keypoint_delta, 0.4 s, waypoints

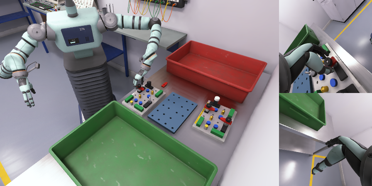R -567 590 629, 0 100 0, 33 0 -94, 81, tips 13 -10 103, 18 89 104, 3 90 105. L -24 707 858, 0 100 0, 66 0 75, 38, tips 10 -12 104, 20 -62 105, 5 -62 106. Base. Camera 783, -2 67 74, 100 3 0

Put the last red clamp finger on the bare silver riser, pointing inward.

R500500500498500500498500501t500500500 L501488500497500497505500502t502498500i500498500m500498500 B500499500
